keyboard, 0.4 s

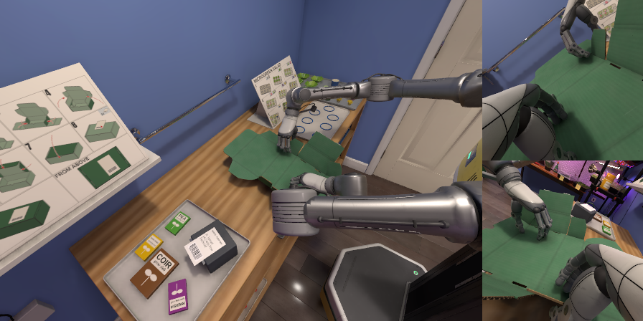R 197 686 790, 15 99 -7, -61 3 -79, 31, tips 14 24 134, 25 72 135, 6 70 135, -12 71 132. L 219 741 572, -23 96 17, 77 29 -58, 53, tips 13 -16 134, 25 -85 135, 6 -86 135, -11 -86 131. Base. Camera 762, -4 69 72, 100 5 0

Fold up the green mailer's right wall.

R> x7 index 0 -5 0 middle 0 -6 0 ring 0 -8 0 L> z3 middle 1 1 -1
